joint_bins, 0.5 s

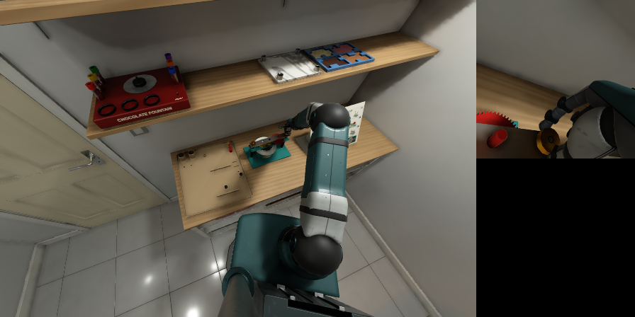R joints 2 62 79 2 0, 742 -14 177, 0 0 -100, 100 -5 0, 2, tips 1 36 124, 29 60 126, 7 45 70. Torso joints 886. Base. Head 10 58. Camera 8 185 963, 52 9 -85, 17 -99 0

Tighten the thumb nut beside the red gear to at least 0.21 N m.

128 128 128 128 128 0 131 129 125 124 128 127 128 128 128 128 128 128 128 128 128
